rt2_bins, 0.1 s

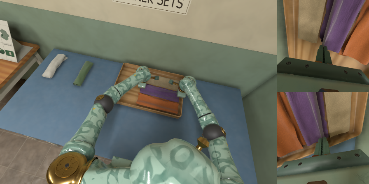R 687 -138 52, 32 -1 -95, 95 0 32, 2. L 695 119 57, 35 -1 -94, -94 0 -35, 2. Base. Camera 109 67 874, 53 7 -85, 22 -97 5

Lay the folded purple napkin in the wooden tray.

0 130 128 125 128 125 128 248 130 128 125 127 125 128 254 128 128 128
